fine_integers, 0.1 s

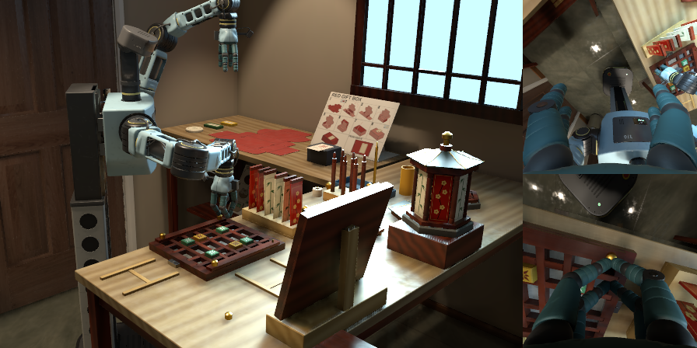R 333 -201 59, -1 1 -100, 67 75 0, 0, tips 19 -4 130, 19 9 130, -19 6 131, -19 -6 131. L 392 114 503, 0 0 -100, 0 -100 0, 112, tips 19 66 131, 19 -66 131, -19 -66 131, -19 66 131. Base. Camera 96 -1971 765, 19 93 -30, 98 -20 2
33302,-20095,5882,-11133,-29224,-150,0,1858,-446,13042,1857,868,13032,-1857,580,13077,-1857,-607,13053,39239,11431,50348,-31408,12,-9,11170,1859,6610,13105,1857,-6608,13104,-1857,-6608,13104,-1857,6614,13101,0,0,0

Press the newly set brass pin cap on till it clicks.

33574,-20146,5707,-11149,-29247,-146,0,1864,234,12797,1857,-64,12704,-1857,-176,12717,-1857,147,12693,39626,11400,50204,-31414,11,32,11170,1859,6610,13104,1857,-6608,13104,-1857,-6608,13104,-1857,6614,13101,4,10,3
